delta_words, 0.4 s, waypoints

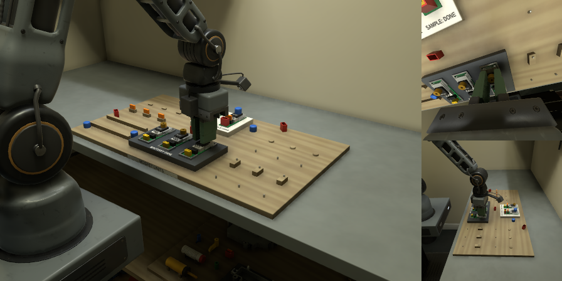R -20 368 801, 0 100 0, 67 0 -74, 13. Base. Camera 426, -1 43 90, 100 2 0

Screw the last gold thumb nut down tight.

R right 1 down 1 away 1 cw 54 close 13 B500500500
